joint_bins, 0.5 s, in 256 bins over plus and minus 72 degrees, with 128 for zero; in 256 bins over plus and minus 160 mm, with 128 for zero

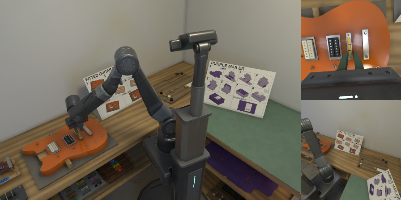R joints -77 33 91 -17 50 72, 279 465 974, 25 7 -97, 27 -96 0, 17. Torso joints 453. Base. Camera -783 451 1869, 75 -31 -59, -40 -91 -4

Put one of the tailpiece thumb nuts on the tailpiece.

143 116 146 133 120 112 67 128 128 128 128
